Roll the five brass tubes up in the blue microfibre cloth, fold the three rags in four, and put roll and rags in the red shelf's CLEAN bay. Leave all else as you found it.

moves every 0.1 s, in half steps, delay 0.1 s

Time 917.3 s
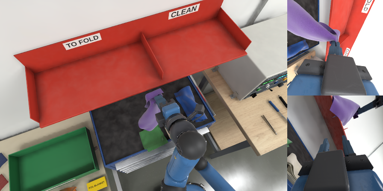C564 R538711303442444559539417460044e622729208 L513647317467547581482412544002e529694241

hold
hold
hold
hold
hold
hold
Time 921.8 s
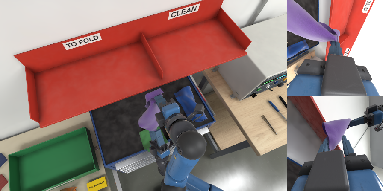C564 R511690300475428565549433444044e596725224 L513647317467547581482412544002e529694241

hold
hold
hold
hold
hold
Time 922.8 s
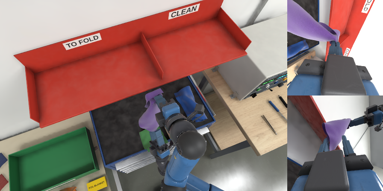C564 R511690300475428565549433444044e596725224 L513647317467547581482412544002e529694241

hold
hold
hold
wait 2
R498502502500500500493
R496504504
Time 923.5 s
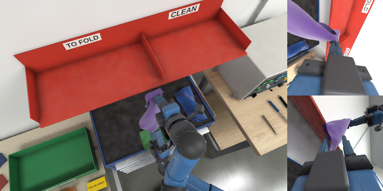C564 R511690300475428565549433444044e596725224 L513647317467547581482412544002e529694241

R495506507
R495508507
R495508507500500500493
R495508507
R495506507500500500493
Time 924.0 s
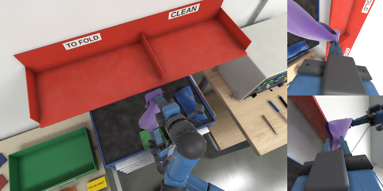C564 R510692302475428565549433444030e594724225 L513647317466547581482412544002e529694241

R496504504
R498502500500500500493
R500500500
R500498500500500500494
hold
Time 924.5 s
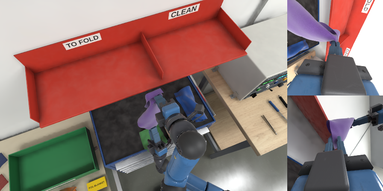C564 R509694303475428565549433444016e592724226 L513647317467547581482412544002e529694241

R502500498500500500497
hold
R500500500500500500497
hold
hold
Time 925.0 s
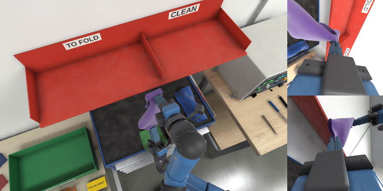C564 R509694302475428565549433444005e592724226 L513647317467547581482412544002e529694241

hold
hold
hold
hold
hold
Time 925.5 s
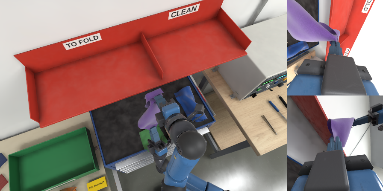C564 R509694303475428565549433444005e592724226 L513647317467547581482412544002e529694241

hold
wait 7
R506496503499496494500 L487502493
R513494511499492486500 L473504486
R520490516496488480500 L460504481502500502500
R522486518496486476500 L452506478
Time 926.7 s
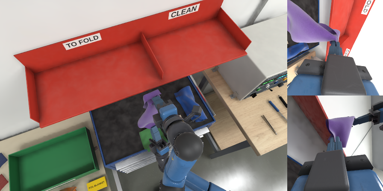C564 R510693304470430565547430446005e596725225 L510648315467547582482412544002e527695241

R524484518496486472500 L452510478
R524480518493488470500 L454510478
R522478518491490471500 L458512480
R520476520489494471500 L462514481
R518474518487496471500 L466514483
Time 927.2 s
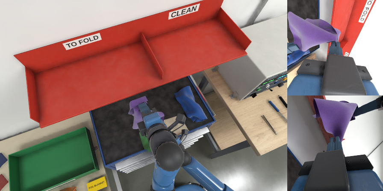C564 R516688309446445563533417455005e609728220 L497650310466546582483411543002e518699238

R516472517487496471500 L469514485
R514470517485500471500 L471516487
R514468519484504473500 L475518488
R514468519482506476500 L479516488
R510466517482506478500 L483516489
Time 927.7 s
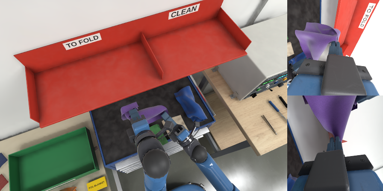C564 R521680314433470568509406468005e610728221 L489655306466546582483411543002e512704233

R507464515480508480500 L485518491
R507464515478512482500 L489518493
R505464514476514484500 L491518493
R503462514477514486500 L491518495
R501462512475514488500 L493518495
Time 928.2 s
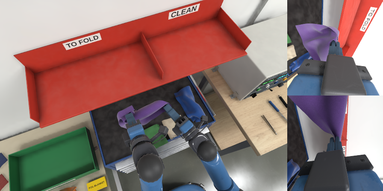C564 R523670319437497578489401487005e601725230 L485660303466546582483411543002e510708228

R501462512473516490500 L496518496
R499466510473518492500 L498518496
R499468508473518492500 L500516496
R499468508473516494500 L500514498
R499468508474516496500 L500514498
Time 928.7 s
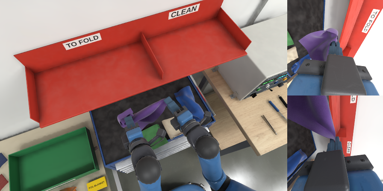C564 R523660322450522584481403514005e583715244 L484665302466546582483411543002e510711224

R499470508474518496500 L502514498
R499472506474518496500 L502512498
R498478504478514496500 L500510498
R500484502484510497497 L500508498
R500490500492506499500
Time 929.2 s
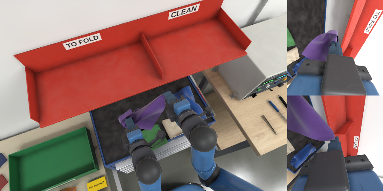C564 R522652324464543583482410539002e568700254 L484669302466546582483411543002e510714220

hold
hold
hold
R502498500500500500500
hold
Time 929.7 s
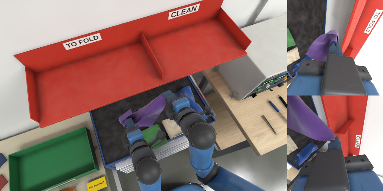C564 R522651324467547582482412543002e566697256 L484669302466546582483411543002e511714220

hold
hold
hold
hold
hold
